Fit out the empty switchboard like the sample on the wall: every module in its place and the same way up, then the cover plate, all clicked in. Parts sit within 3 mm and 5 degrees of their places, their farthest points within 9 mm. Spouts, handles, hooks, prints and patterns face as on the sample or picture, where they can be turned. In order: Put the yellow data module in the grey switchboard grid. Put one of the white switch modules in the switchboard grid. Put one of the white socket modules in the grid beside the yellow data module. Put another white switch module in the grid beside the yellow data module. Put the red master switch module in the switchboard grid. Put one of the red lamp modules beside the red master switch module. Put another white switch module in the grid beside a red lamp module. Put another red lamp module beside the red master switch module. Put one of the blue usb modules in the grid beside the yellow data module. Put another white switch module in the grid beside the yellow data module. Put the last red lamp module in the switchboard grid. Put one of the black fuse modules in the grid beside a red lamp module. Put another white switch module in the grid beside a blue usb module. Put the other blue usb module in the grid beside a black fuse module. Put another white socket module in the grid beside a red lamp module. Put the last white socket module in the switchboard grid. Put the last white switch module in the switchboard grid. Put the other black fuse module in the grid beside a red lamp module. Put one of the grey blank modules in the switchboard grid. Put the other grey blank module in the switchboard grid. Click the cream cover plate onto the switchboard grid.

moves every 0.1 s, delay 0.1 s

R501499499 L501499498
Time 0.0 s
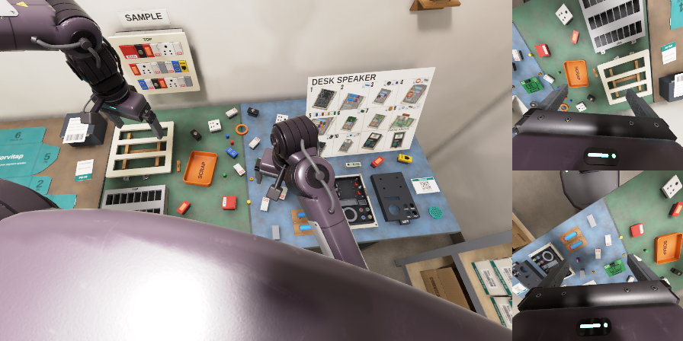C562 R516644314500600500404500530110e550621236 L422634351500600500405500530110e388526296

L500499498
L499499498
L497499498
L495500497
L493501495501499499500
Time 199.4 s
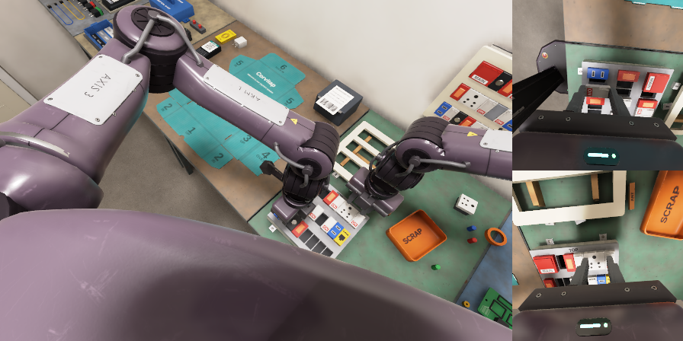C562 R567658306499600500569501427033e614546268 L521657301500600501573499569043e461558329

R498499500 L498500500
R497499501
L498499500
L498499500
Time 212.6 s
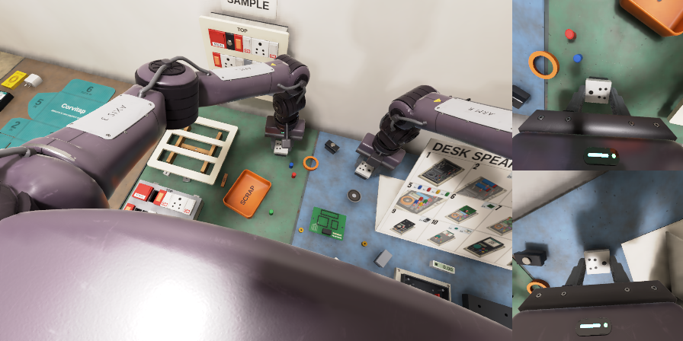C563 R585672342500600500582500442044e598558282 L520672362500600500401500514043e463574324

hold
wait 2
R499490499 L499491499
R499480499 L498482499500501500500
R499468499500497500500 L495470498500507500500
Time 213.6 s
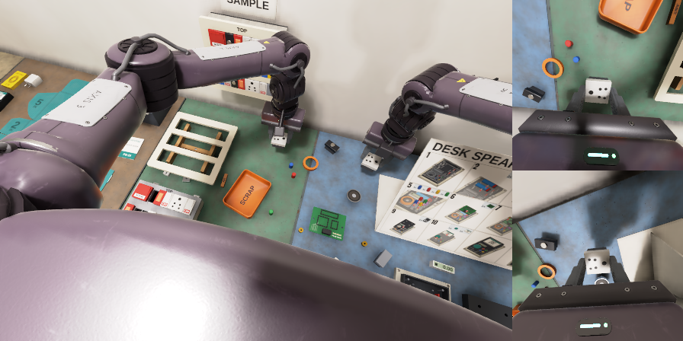C563 R585658341500600500588500452044e602548280 L516656361500600500405500531043e452566328

R497494499500481500500 L455487488499518500500e458479502
R497495498500481500500e497500502 L452494486499516500500e456488497
R497496498500481500500 L450498485500515500500e456493493
R498498497500481500500 L450500486500516500500
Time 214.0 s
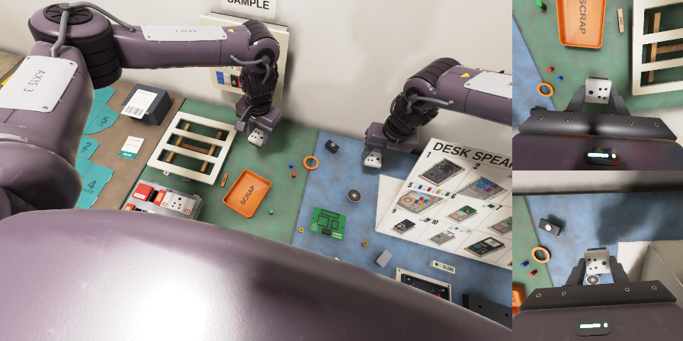C563 R584655341500600500598500479044e602545279 L498650356501600500416501555043e433556329

R498498497500481500500e498500503 L451501486500516500500
R497499498500481500500e499506502 L455503487500514501500
R498499498500482500500 L462504489500513501500
R499500497500482500500 L475505493500510500500
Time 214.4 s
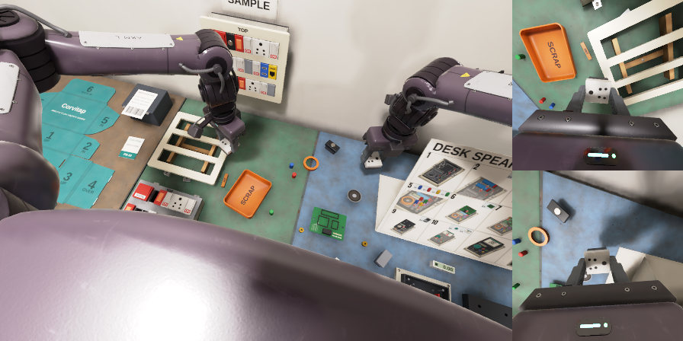C563 R583654341500600500600500509044e603545280 L477651350501600500431500573043e414554323

R499499498500481500500 L487505496500508500500
R498499498500481500500e498501503 L496504498500516501500
R498498498501481500500 L500501499500527501500
R499499497500481500500 L501499499500537500500
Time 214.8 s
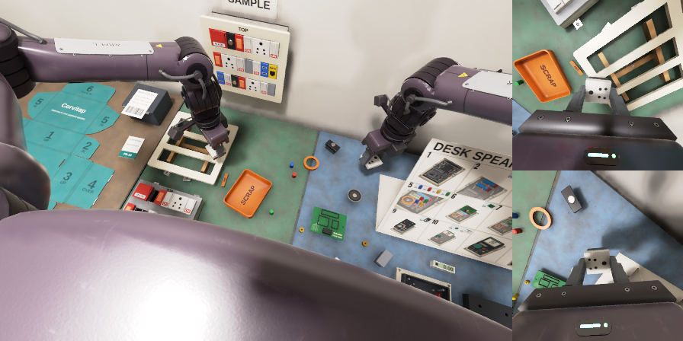C563 R583654340500600500594500533044e603544280 L469653348500600500443500582043e408554320

R499499498500481500500e496501503 L500499498500544500500
R498498498500481500500e500505501 L499498499500547500500
R498497497500481500500 L500499499500548500500
R498497497500482500500 L501499499501549500500
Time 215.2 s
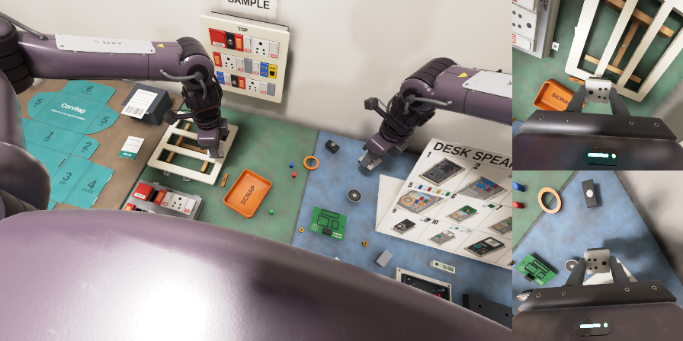C563 R582654340500600500580500560044e603544280 L469653348500600500498500600043e409552320

R497495496500482500500 L500499499500548500500
R490491487500484500500 L500499499500548500500
R482488476500487500500 L500499499500549500500e505493503
R472491468500489500500 L500499498500549500500
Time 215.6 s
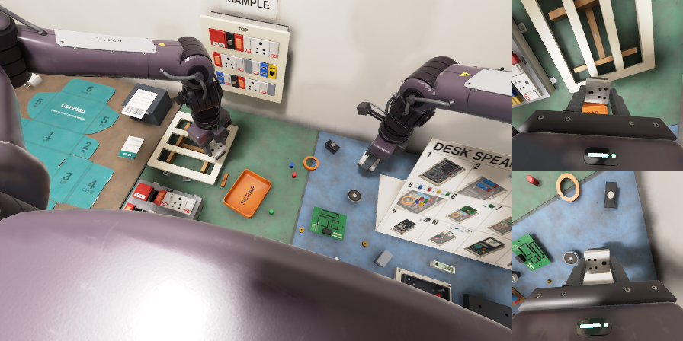C563 R579652337500600500559500581044e603541279 L469653349500600500572500569043e409550321

R462496466500491500500 L500498498501548500500
R454500471500492500500 L500499498500548499500e505492502
R449500479500492500500 L500499500500548500500
R447500485499493500500 L500500500500548500500
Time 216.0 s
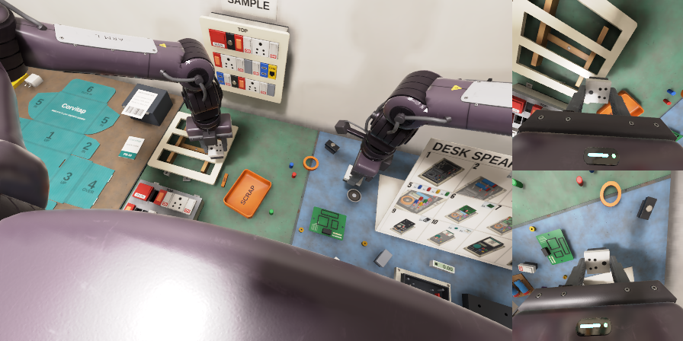C562 R563650325500600501546499589044e604539278 L469653349500600500600500502043e410547322

R447500488499493500500 L500500499500548500500
R449502490500493501500 L500499499500548500500e504499502
R455504490500493501500 L500498498500548500500
R469505493500495500500 L500499498500548500500
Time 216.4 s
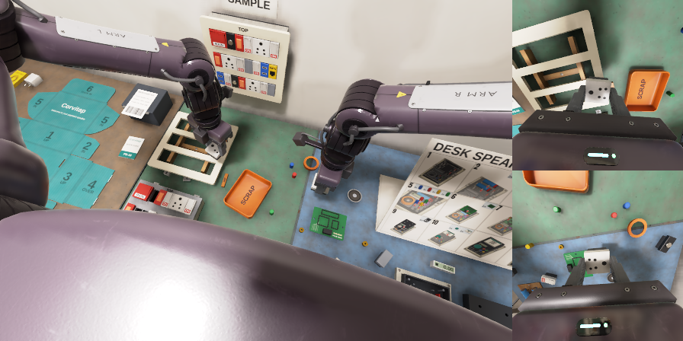C563 R540650319500600500535500594044e593541286 L469653349500600500575500434043e412544322

R484506496501497500500 L501499499500549500500e501501501
R494504498501498501500 L501499499500549500500e499506500
L501499499500546500500
L501498499500536500500
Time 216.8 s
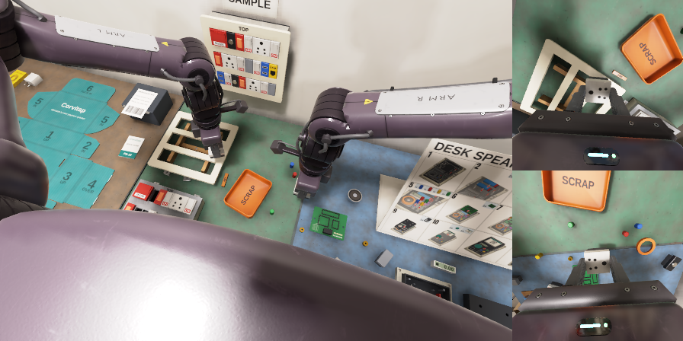C563 R531653317500600500530500595044e587543290 L470653349500600500520500402043e412544322

L500499498500525500500
L500499498500514500500
hold
Le499505500
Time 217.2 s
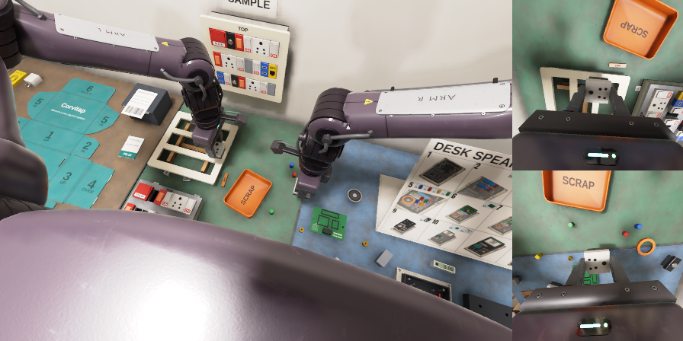C563 R531653317500600500530500595044e587543290 L469653348500600500471500404043e413543322

hold
hold
hold
hold
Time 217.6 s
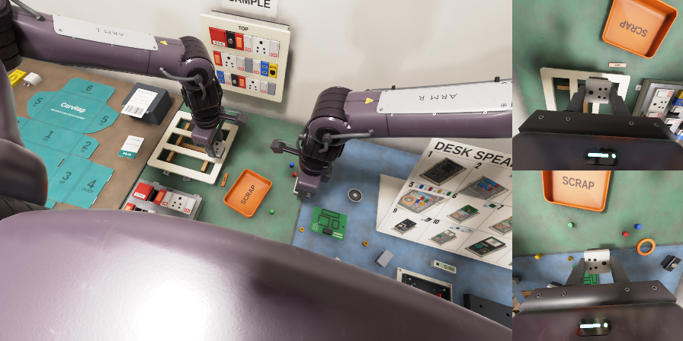C563 R531652317500600500530500595044e587543290 L469652348500600499470500405043e412544322

R502500499 L502499499
L503499499
hold
R501500498
hold
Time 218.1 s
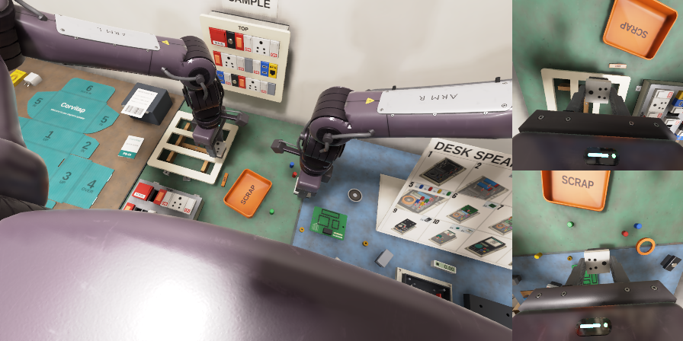C563 R531652317500600500530500595044e587543290 L470652349500600500471500404043e413544322

hold
B499501500
B496506500
B490513499
B484521499
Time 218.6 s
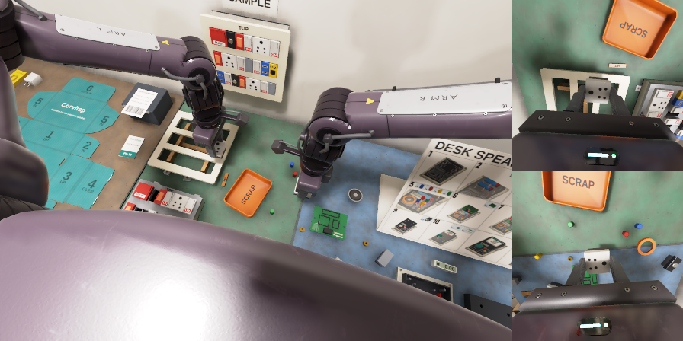C563 R531653317500600500530500595044e587543289 L470652348500600499470499404043e412544322

R497498498500500499500 B479529499
B475535499
B470540499
B467545499
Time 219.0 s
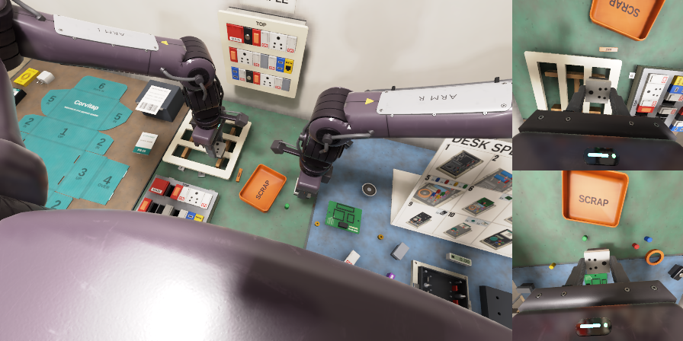C563 R531652317500600500530500595044e586543290 L469652348500600500471500404043e411543322

R500499499 B464549499
B462551498
B461553498
B460555498
